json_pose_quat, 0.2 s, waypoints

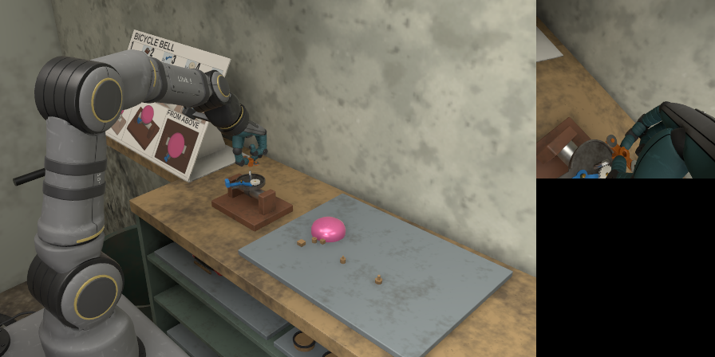R 507 143 111, 0 0 -100, 100 2 0, 4, tips 15 26 90, 16 48 91, 5 37 58. Base. Camera -153 -652 634, 58 66 -48, 74 -68 -3
{"arm": {"position": [0.507, 0.143, 0.111], "rotation": [0.001, -0.701, -0.713, -0.002], "gripper": 0.004, "thumb": [0.015, 0.026, 0.090], "index": [0.016, 0.048, 0.091], "middle": [0.005, 0.037, 0.058]}, "base": [0.000, 0.000, 0.000]}

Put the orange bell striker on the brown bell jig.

{"arm": {"position": [0.507, 0.142, 0.110], "rotation": [0.000, -0.700, -0.714, -0.002], "gripper": 0.001, "thumb": [0.015, 0.027, 0.090], "index": [0.016, 0.046, 0.091], "middle": [0.005, 0.037, 0.059]}}
